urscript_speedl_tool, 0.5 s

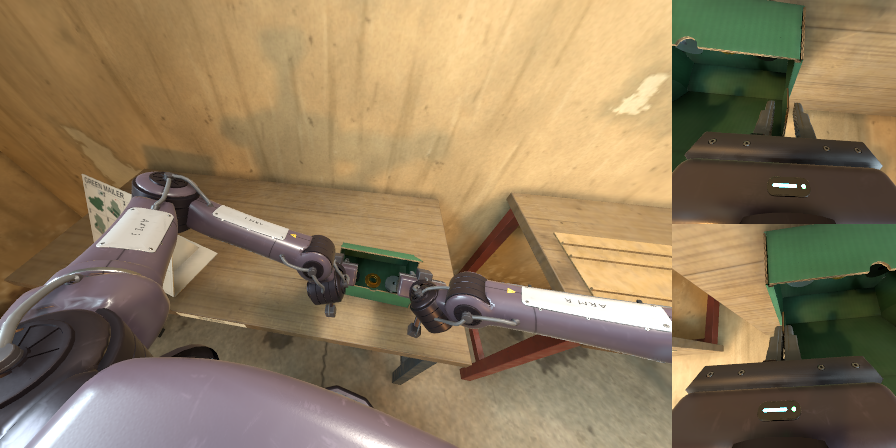R 225 581 318, 17 67 72, -97 -1 24, 2. L 13 582 367, 16 67 72, -98 1 21, 26. Base. Head 20 48. Camera 709, 0 75 67, 100 0 0

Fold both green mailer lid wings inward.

speedl(in_tool([0.000, 0.000, 0.000, 0.00, 0.00, 0.00]), a=5) # right
rq_move(255) # right
speedl(in_tool([0.001, -0.002, -0.047, 0.00, 0.00, 0.00]), a=5) # left
rq_move(194) # left
set_base([0.000, 0.000, 0.000])
set_head([0.00, 0.00])
